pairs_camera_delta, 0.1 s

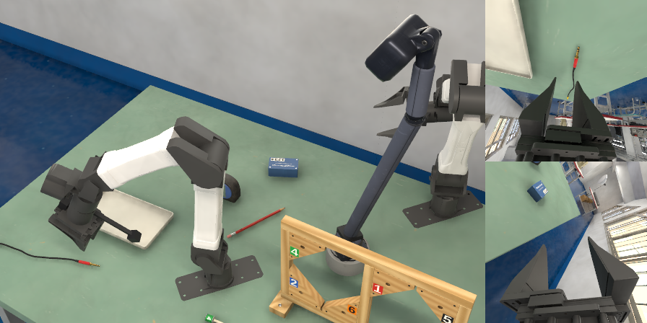R 365 -109 1681, -93 4 37, -18 -93 -33, 75. L -364 190 1483, -39 52 76, -41 64 -65, 35. Camera 1189, -4 -74 -67

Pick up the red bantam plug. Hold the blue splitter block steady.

R: position x=-15 y=+4 z=-2 rotation rx=+6.0 ry=-1.5 rz=-5.5 | L: position x=-12 y=+17 z=-4 rotation rx=+0.4 ry=-2.8 rz=-1.0
